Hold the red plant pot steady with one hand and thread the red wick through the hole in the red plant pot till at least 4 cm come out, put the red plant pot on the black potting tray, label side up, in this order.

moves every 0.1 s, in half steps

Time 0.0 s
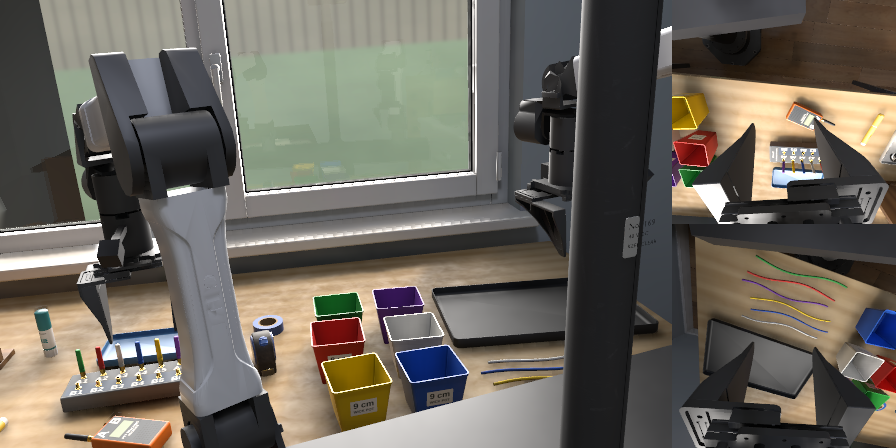C518 R584585455499600500405499469075 L428585409500600498405500468075

hold
R496504499501494503500 L504500505502506501500
R491510496502486508493 L507502512504514505496
R484518492501474513500 L518504524504526508500
R480530484501464517496 L531508533504538508496
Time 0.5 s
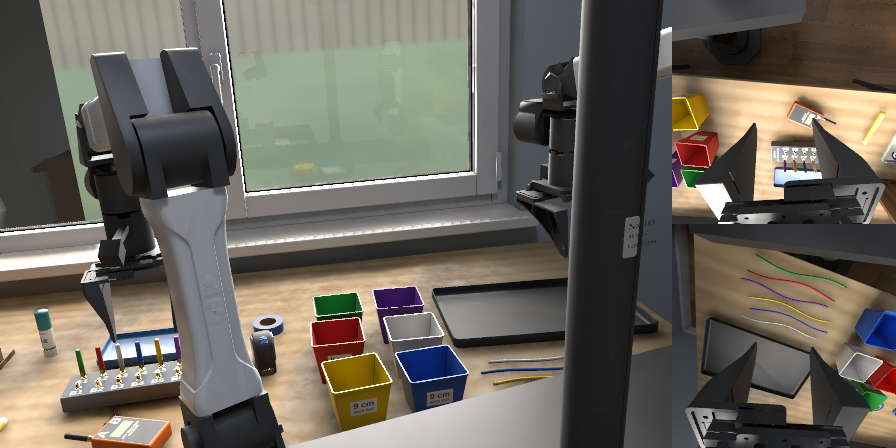C518 R584585455498600500406498467068 L428585409500600498405500470071

R475534476500454522500 L543514541503548507500
R473536475502448526495 L549522542502552504497
R472538477503444528500 L548524544502554504500
R470538480504442529495 L548526544502554504497
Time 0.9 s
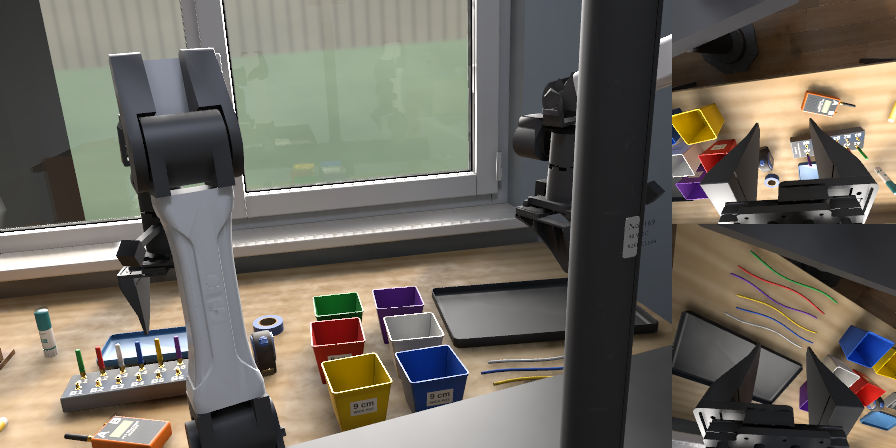C518 R582591451491599496415490449059 L436588416498600499400498494064

R469540482504442529500 L548524544501554506500
R469540482506440531495 L548522547501556506496
R469540482506440531500 L548520551503556507500
R469540482508442532495 L546516560506556506497
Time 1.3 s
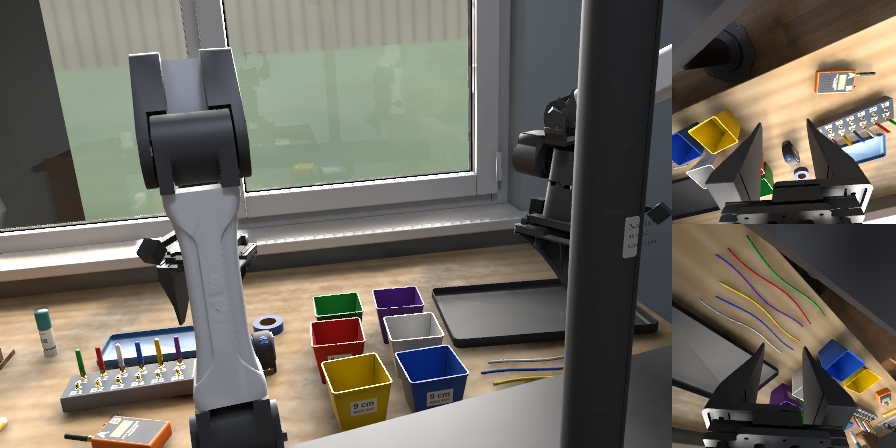C518 R579598447482598491431481430049 L445589422497600502402496520057

R469538482509442533500 L546512564507556507500
R469540482509442533496 L546512564507556507497
R469540482511442534500 L546512567509556508500
R467540480511442534495 L549512567509556508497
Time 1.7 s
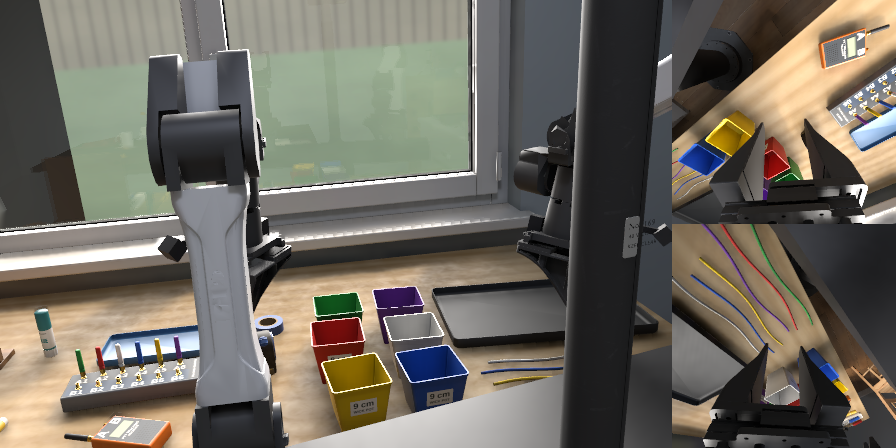C518 R577603443474596487450475417040 L452591428496600504409495541051

R466540482512442537500 L549514564507556507500
R466538482513444538495 L550514565507558507496
R466542482513444538500 L551514563507558507500
R467550478512444537500 L551512563507558507497
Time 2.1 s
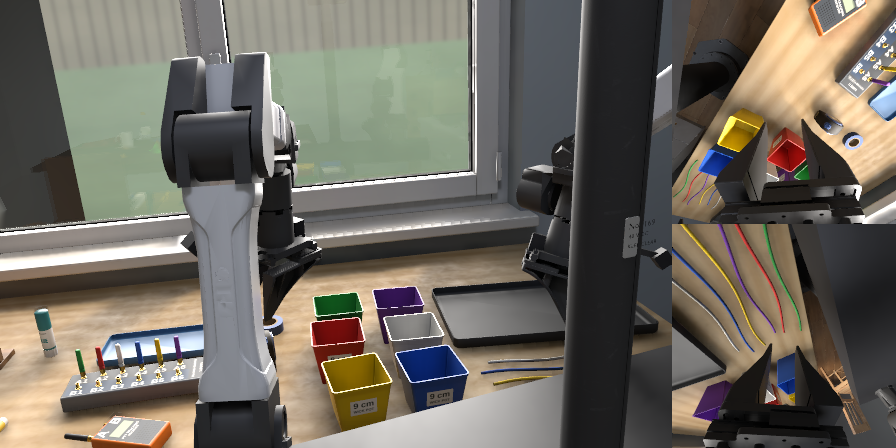C518 R574610439465592481477472407030 L461593436496600508425492565044

R468568479511450534500 L553512565507558507500
R471590483510456531500 L555512566508558506497
R475598490510468524500 L555514566508558506500
R479592498509478518497 L555514566507558507496
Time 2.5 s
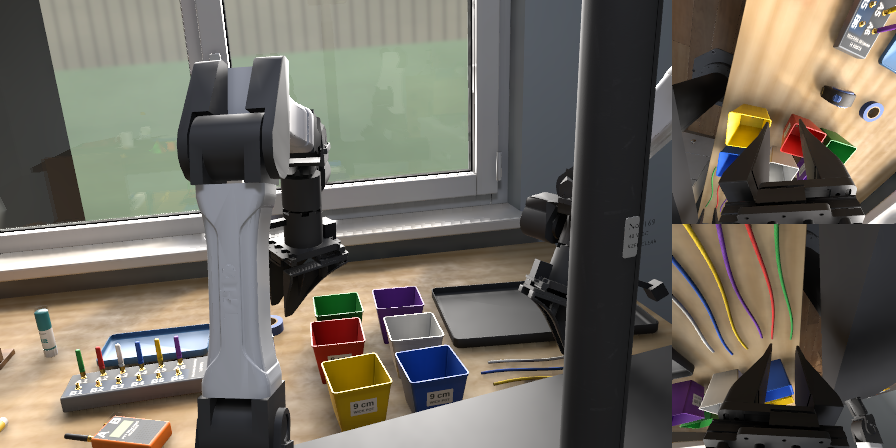C518 R573621434459588474499471404030 L470595442496599511444489582038

R479564510510486517497 L556514564507558507500
L556514564507558507497
R481516518509494511500 L557520565507558507500
R485508512 L557528565507558507500
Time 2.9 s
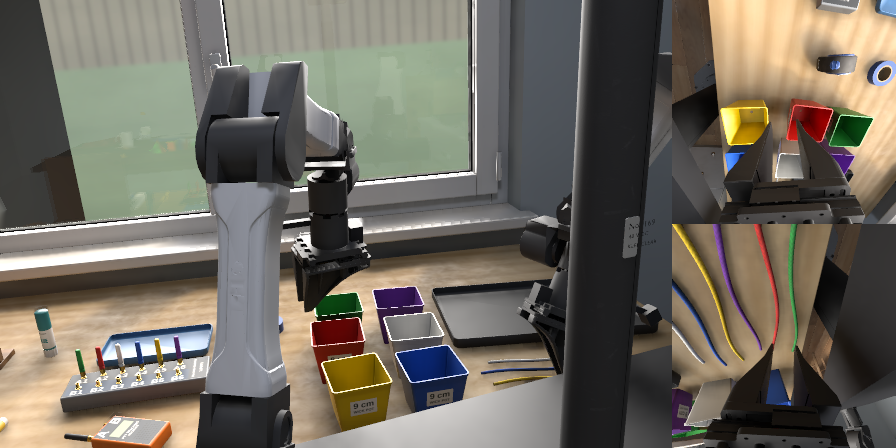C518 R571628435456586475504475403027 L478597449497599513467487593031

L553556557506554506500
L545594545501546503500
L529608532499534502500
L510606521497520501500
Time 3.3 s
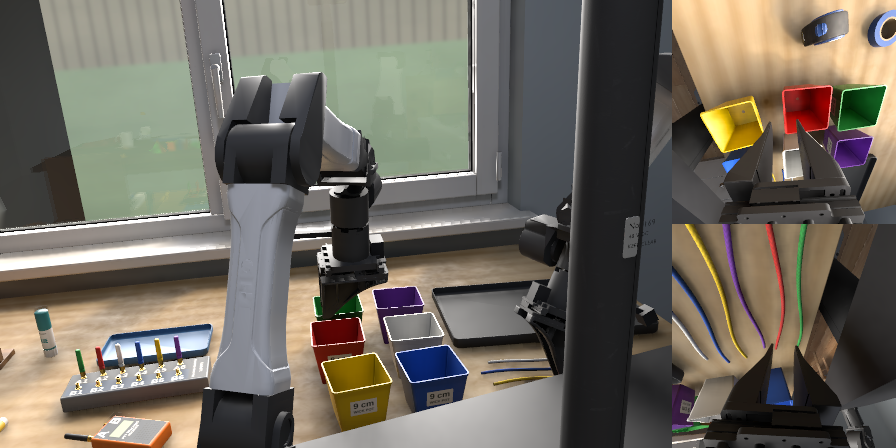C518 R570629436455586477505476403027 L485605455499599515488485598031

L502584511
L501550513
hold
hold
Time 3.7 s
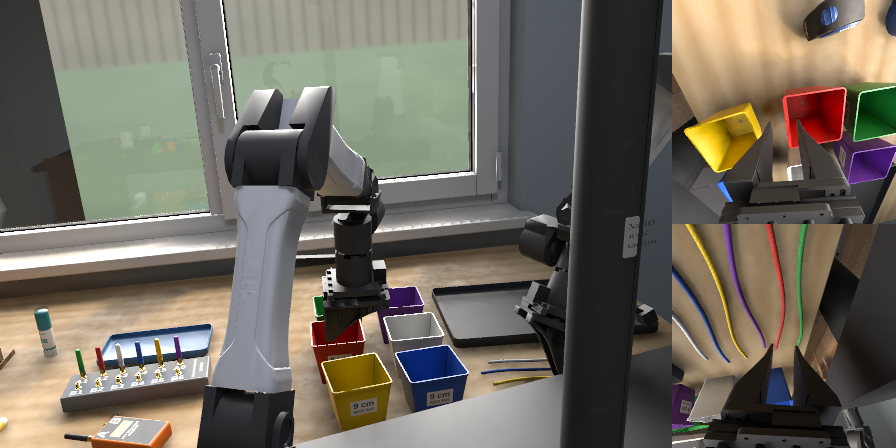C518 R570629436455586477505476403027 L485614456499599514492486599031

R498508496499496502497 L502516504501502498497
R499522494500498500500 L509514504506500494500
R500540493499502497500 L517516504510496492500
R500554493 L519540503510494492500
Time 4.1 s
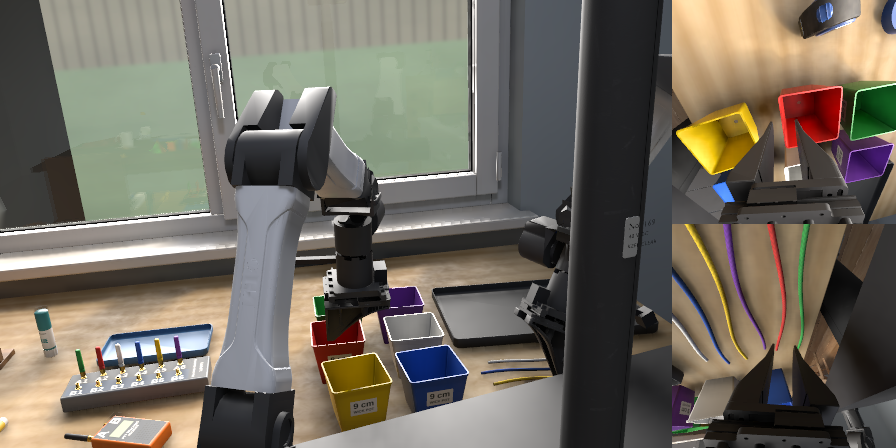C518 R570630436455586477505476403024 L486615457500599516492484598028

R500562493 L519558508510494492500
R498558499 L514566514509498494500
R495550504 L508572520506500494497
R494536508 L505572518502502497497
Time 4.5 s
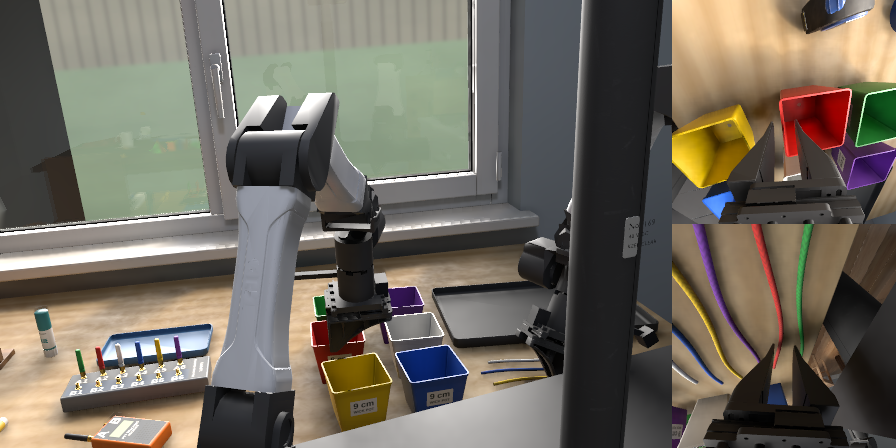C518 R571637434457587474504474404024 L487620458501598519490481598027

L503564514
R496526507 L504546508
L502532504
L502522501
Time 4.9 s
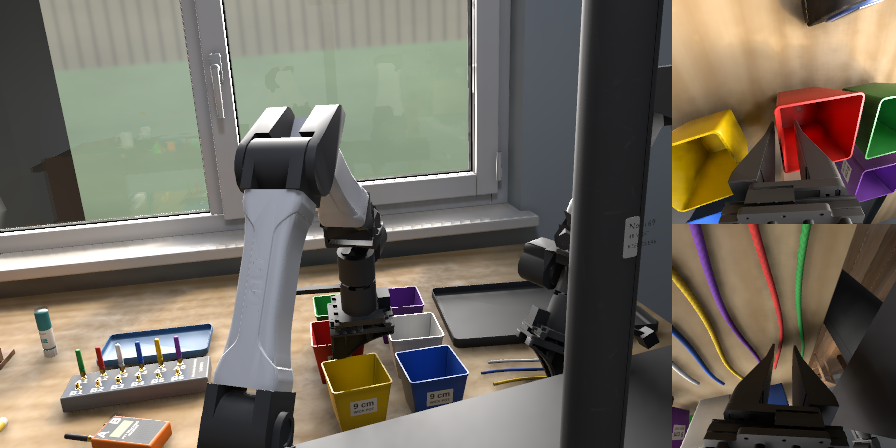C518 R571637434457587475503473404023 L487627460502598521490480597025

R496526507506498502477 L499520497498502499475
hold
L499520494
hold
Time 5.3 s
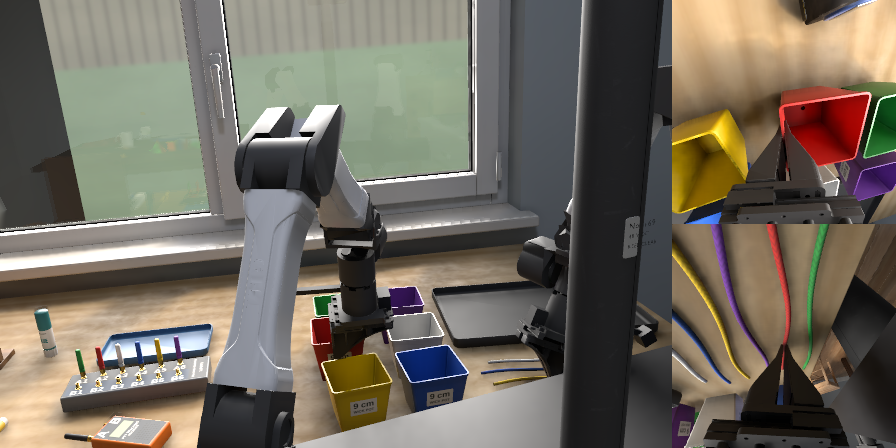C518 R571638437457588478502477403002 L487627460502598521490479597000

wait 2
R492482502499498504500 L500478500498502499500
R487444513 L501434506501502498500
R486402517501498506500 L502390504
R484362523 L502346504
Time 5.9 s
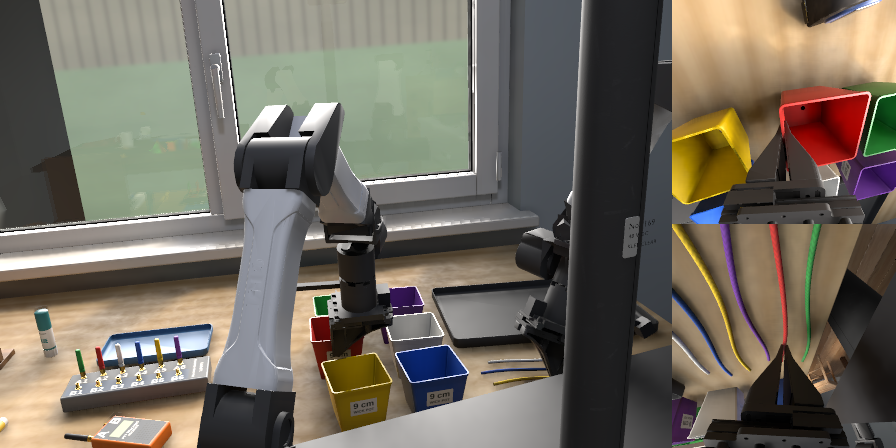C518 R570632439456588480502478402002 L487623460502598519490481598000

R485342519 L504314505507498493500
R496340499 L507308497506492487500
R504344486488498497500 L511334481500486476500
R508348484486498496500 L513370466492482466500
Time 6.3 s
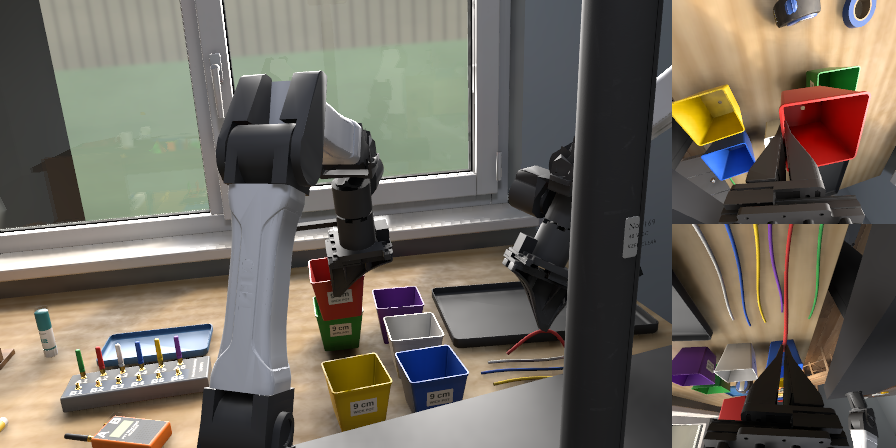C518 R566609445453587485503484401002 L489597463508596527487475596000

R503350495487498501500 L516404458487478455500
R494354508490496508500 L521424458487478448500
R484360523494496516500 L530428470492478444500
R473366537500494524500 L540422483500478440500
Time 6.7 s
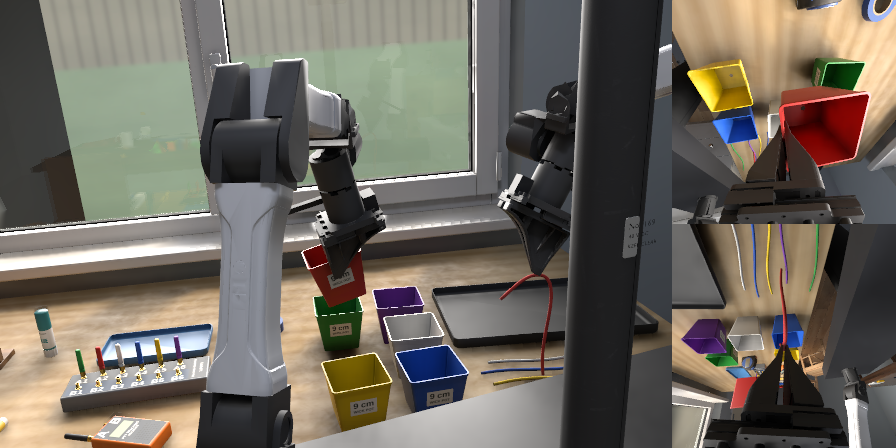C518 R564590449450585485504485401002 L490590459522595522475483595000

R461378551504492534500 L544424488502478439500
R453392563508490539500 L546426490502478436500
R447398573512488544500 L544426488502478436500
R441400581517486547500 L543428490502478436500
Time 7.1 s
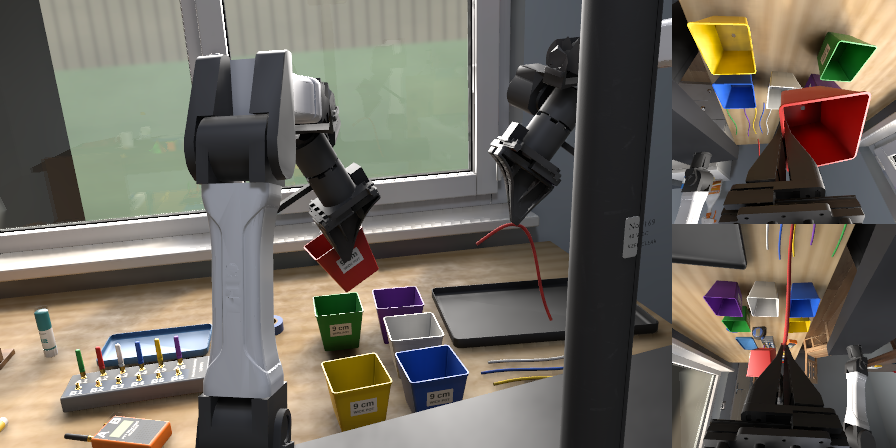C518 R557571460435575490508494401002 L494581457545585526460493592000

R435398586521484551500 L542430487502478436500
R433394592526482551500 L543428486499478437500
R431394596530482552500 L542426487502480436500
R429392599533480551500 L543422490502480436500
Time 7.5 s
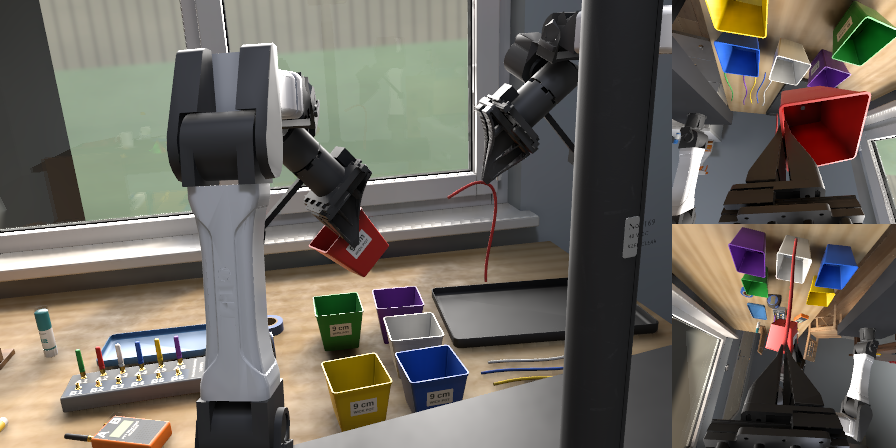C518 R549556474421561494514508401002 L498574455563572530451506587000

R429392602538480552500 L543420490502480436500
R431390603541480549500 L542418492503480435500
R433394600543480548500 L542416492503480435500
R439400594540480544500 L539414492505480436500
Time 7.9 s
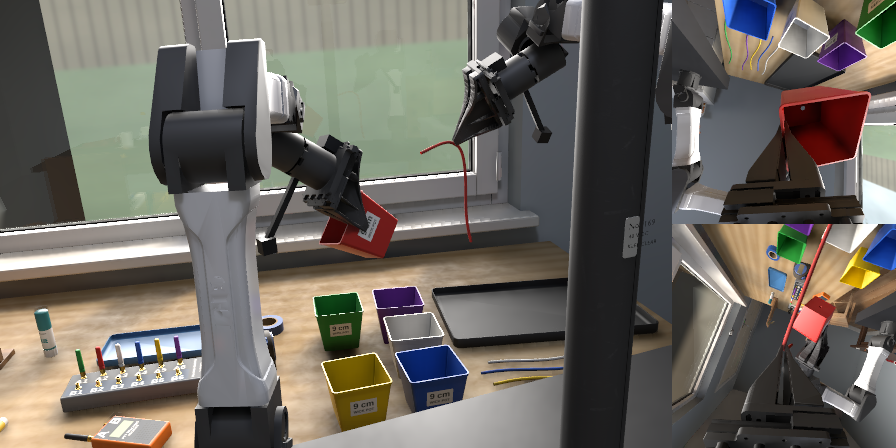C518 R540542488410544497517528406002 L502567453576554537445521581000

R448414578535482538500 L538412494505480436500
R460434560526486529500 L537410496505480436500
R474458538518490519500 L534408496506480437500
L533406498506480437500
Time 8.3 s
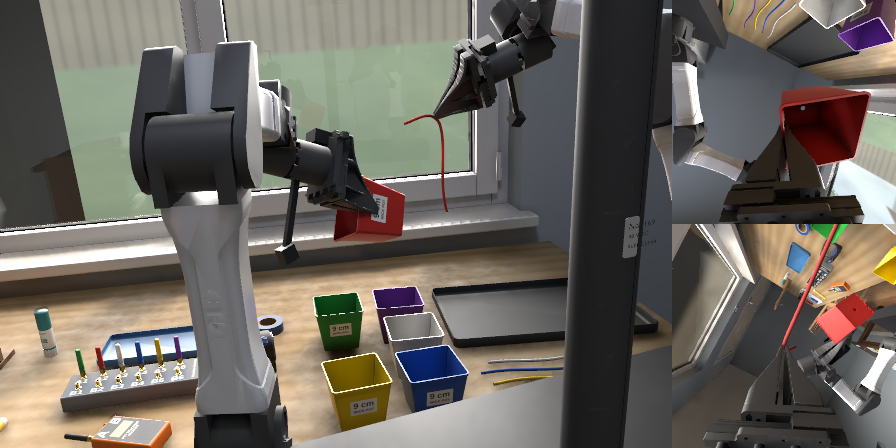C518 R534533496406533496518541411002 L507559451583534545444537575000

L532406500506478437500
R495490511506496506500 L532402500508478438500
L530400498508478438500
L527396496508478438500
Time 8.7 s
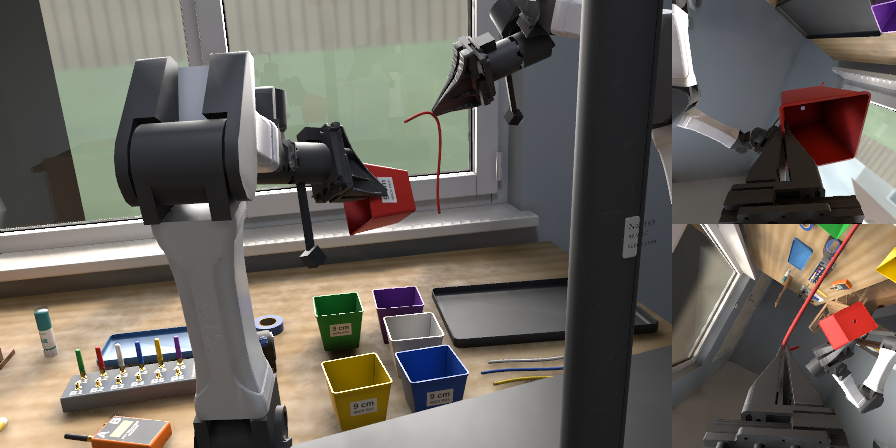C518 R534532496405532496518542411002 L510552450583513554448552568000

L525394495509476436500
L524394492509476436500
L523398491509476436500
L519400489510478439500
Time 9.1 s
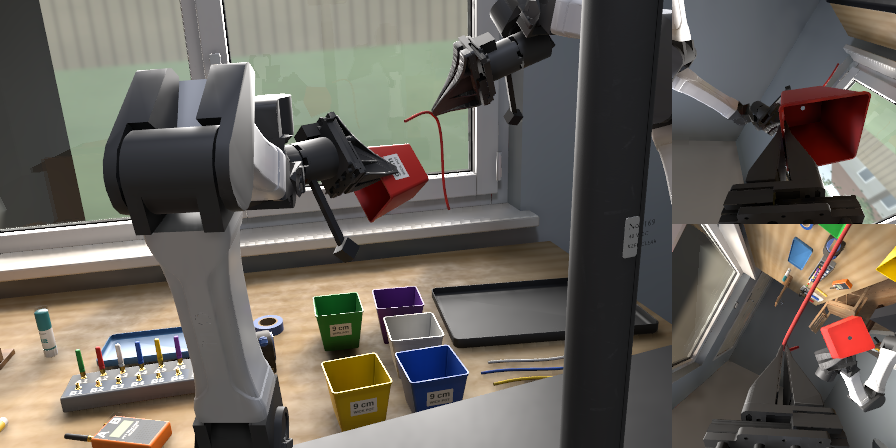C518 R534532496405531496518543411002 L514543449578493562456565563000

L511410491510480449500
L506422492509484458500
L500438493508488470500
L497454493
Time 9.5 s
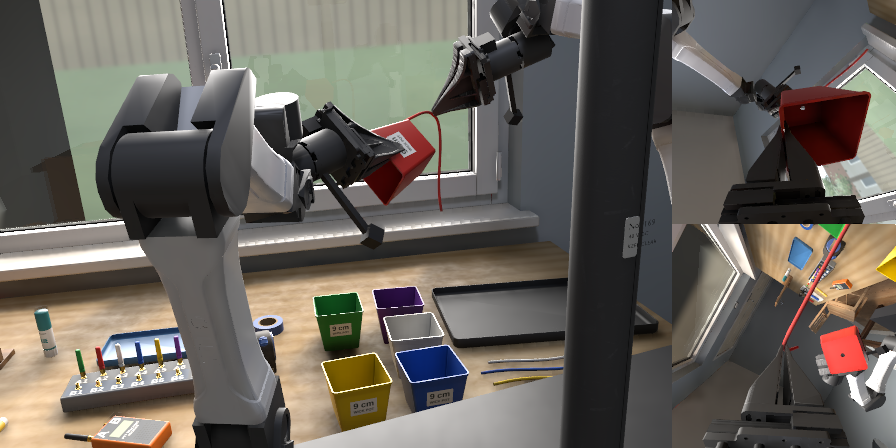C518 R534532496405531496518543411002 L516536449572480566463570561000

L497468493507494486500
hold
hold
hold
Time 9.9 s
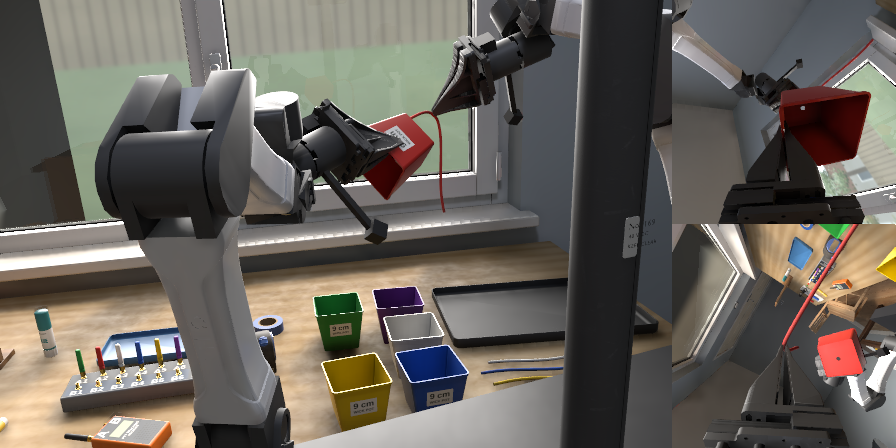C518 R534532496405531496518543411002 L516534449570476568465571561000

hold
hold
hold
hold
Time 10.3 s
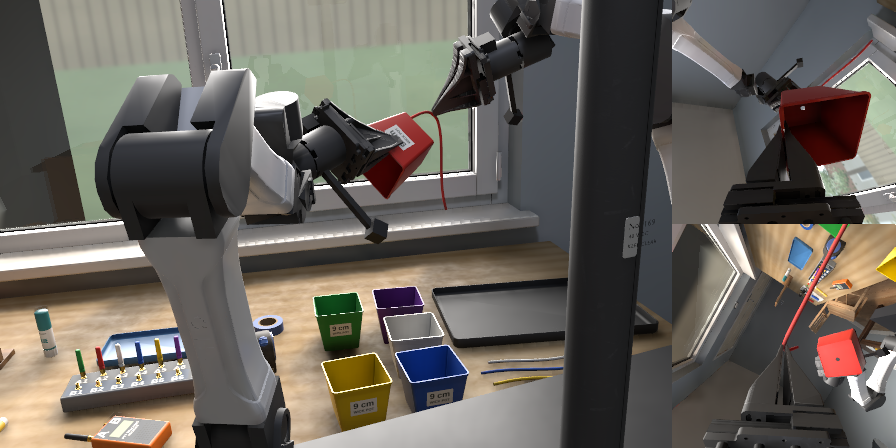C518 R534532496405531496518543411002 L516534449569476568465571561000

hold
hold
hold
hold
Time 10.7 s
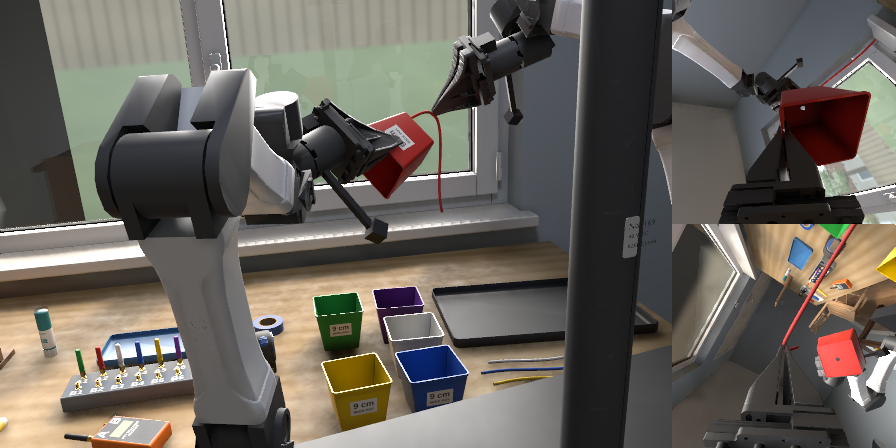C518 R534532496405531496518543411002 L516534449569476568465571561000

hold
hold
hold
hold
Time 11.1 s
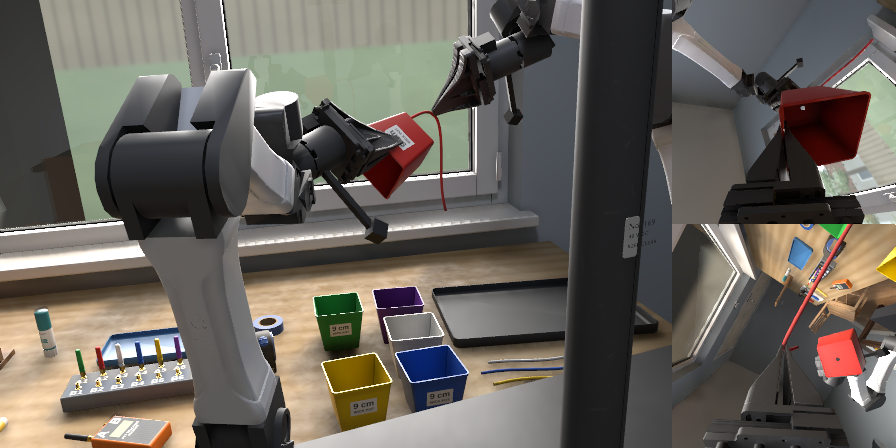C518 R534532496405531496518543411002 L516534449569476568465571561000

hold
hold
hold
hold
